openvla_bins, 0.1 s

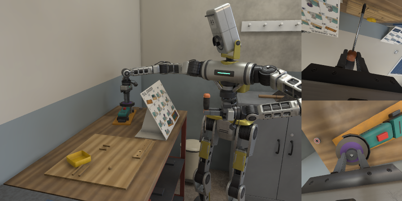R -177 0 1788, 1 96 27, -33 26 -91, 34. L 270 53 1163, -99 -3 16, -16 27 -95, 26. Base. Camera 584, -1 -96 -27

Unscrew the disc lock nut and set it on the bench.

128 128 128 128 128 128 104 128 128 128 128 128 128 2 128 128 128
